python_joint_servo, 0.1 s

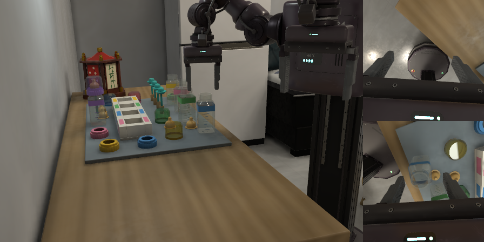R joints 1 127 17 137 -69 36 108, 330 -289 164, 0 1 -100, 66 -75 0, 72. L joints 140 17 -125 90 -75 47 154, 502 103 229, 0 0 -100, 0 -100 0, 110. Torso joints 574. Base. Camera 1180 332 384, -73 -61 -30, -63 77 -3
right.servo_j([0.012, 2.223, 0.299, 2.392, -1.212, 0.635, 1.883])
right.gripper.move(0.072)
left.servo_j([2.438, 0.301, -2.177, 1.570, -1.301, 0.814, 2.693])
left.gripper.move(0.110)
torso.move(0.574)
base.move(0.000, 0.000, 0.000)

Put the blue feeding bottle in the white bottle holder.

right.servo_j([0.074, 2.192, 0.269, 2.433, -1.243, 0.639, 1.880])
left.servo_j([2.437, 0.300, -2.178, 1.569, -1.300, 0.814, 2.692])
